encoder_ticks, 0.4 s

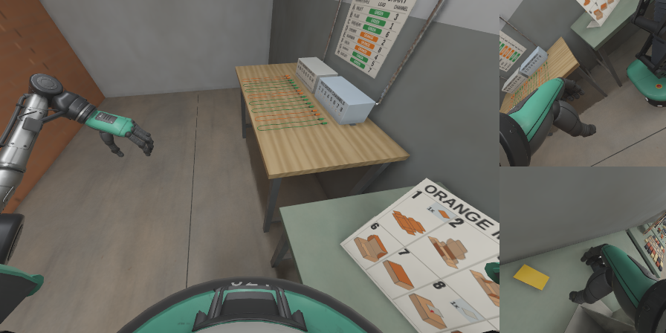R joints 56 115 -81 90 71 -81 118, 137 -746 1040, 1 1 -100, -71 -70 -1, 70, tips 15 4 124, 21 89 126, 4 89 126, -13 90 122, -28 92 108. L joints 40 48 -11 74 86 -105 -77, 471 371 1053, -1 -2 -100, -9 100 -1, 70, tips 14 -4 125, 21 -90 126, 4 -89 126, -13 -90 122, -27 -90 109. Torso joints 373. Base. Head 0 48. Camera 90 0 1427, 65 0 -76, 0 -100 0
2686,3359,1125,3071,2854,1121,3388,70,15,4,124,21,89,126,4,89,126,-13,90,122,-28,92,108,2499,2589,1919,2892,3031,849,1174,70,14,-4,125,21,-90,126,4,-89,126,-13,-90,122,-27,-90,109,373,0,0,2048,2048,2593

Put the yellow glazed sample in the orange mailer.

2687,3363,1123,3074,2855,1123,3388,70,15,4,124,21,89,126,4,89,126,-13,90,122,-28,91,109,2495,2591,1922,2897,3033,849,1175,70,14,-4,125,21,-90,126,4,-89,125,-13,-90,122,-28,-92,109,373,25,3,2057,2047,2593
